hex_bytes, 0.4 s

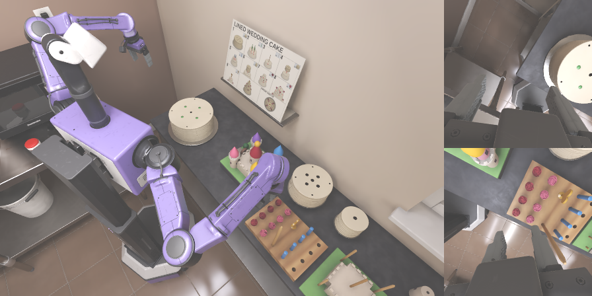R 139 794 402, 2 99 10, 97 1 -26, 40. L -428 719 1141, 7 99 12, 85 0 -53, 94. Base. Camera 1073, -1 79 61, 100 2 0

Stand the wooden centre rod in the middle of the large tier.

4DCABE7F7800800800921800800800800800800000800800800
